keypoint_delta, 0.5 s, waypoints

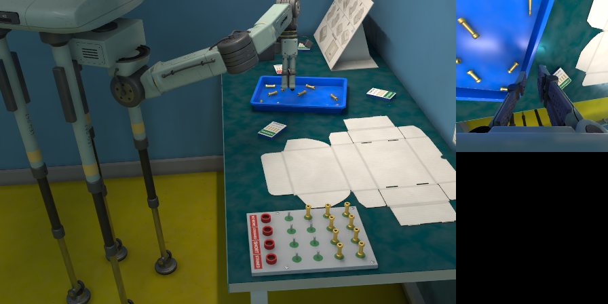R 154 730 1599, -4 96 -27, 11 -26 -96, 22. Base. Camera 839, -3 53 85, 100 7 0

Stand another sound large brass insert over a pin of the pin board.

R499541616425484520455505527
